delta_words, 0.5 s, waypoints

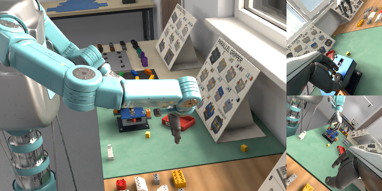R 60 639 1056, 0 100 0, -13 0 99, 18, tips 15 24 124, 15 70 126, 6 43 74. L -129 678 1383, 4 100 -2, -97 5 24, 30, tips 15 -25 124, 24 -69 125, 6 -69 125. Base. Camera 773, -3 42 91, 100 6 0

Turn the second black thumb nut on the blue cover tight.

R right 0 tipaway 0 close 1t500500500i500500500m501501499 L left 1 down 5 near 1 tipaway 1 ccw 38 close 1t500500500i500501500m500501500 B500500500
